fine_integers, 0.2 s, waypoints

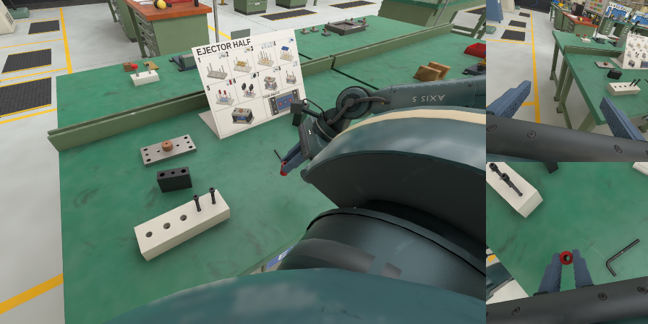R 279 -416 98, 40 35 -85, 65 -76 -1, 18. L 277 390 265, 79 -53 -32, -56 -83 0, 110. Base. Head -46 45. Camera 86 -58 498, 49 -50 -71, -72 -70 0
27881,-41604,9773,-26664,-9905,-7591,1849,27747,39036,26499,22028,-6758,15873,11000,0,0,0,-7970,7873

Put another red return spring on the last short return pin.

27795,-43500,10573,-27743,-7761,-7907,945,27757,39042,26463,22033,-6756,15869,11000,-16,-9,0,-7968,7873
